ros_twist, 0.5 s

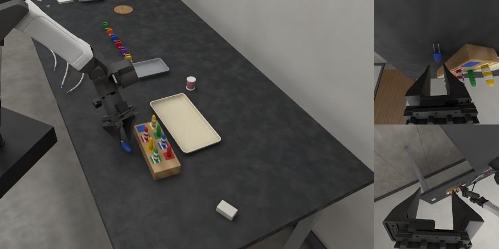R 251 -87 129, 21 69 -69, -57 66 49, 75. L 363 494 39, 58 -26 -77, 40 92 -1, 32. Camera 750 -98 780, -22 69 -69, 92 38 8

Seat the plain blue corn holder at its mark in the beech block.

right_twist: {linear: {x: 0.000, y: 0.000, z: 0.000}, angular: {x: 0.00, y: 0.00, z: 0.00}}
right_gripper: {position: 0.075}
left_twist: {linear: {x: 0.000, y: 0.003, z: -0.012}, angular: {x: 0.00, y: -0.01, z: -0.02}}
left_gripper: {position: 0.032}
